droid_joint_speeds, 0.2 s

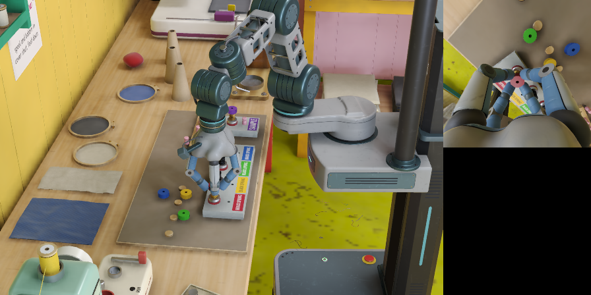R joints -7 -51 19 94 -1 68 146, 430 358 80, -1 0 -100, 6 -100 0, 20, tips 0 -20 156, 21 0 156, 0 19 157, -18 0 157. Torso joints 530. Base. Camera 366 1797 1096, 3 -84 -54, -100 -2 -1

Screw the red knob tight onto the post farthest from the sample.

[0.00, 0.01, 0.01, -0.01, 0.00, 0.01, 0.02, 0.97, 0.000, -0.017, 0.009, 0.030, 0.000, 0.017, 0.000, 0.032, 0.020, -0.030, 0.000, 0.018, 0.000, 0.000, 0.000, 0.00]
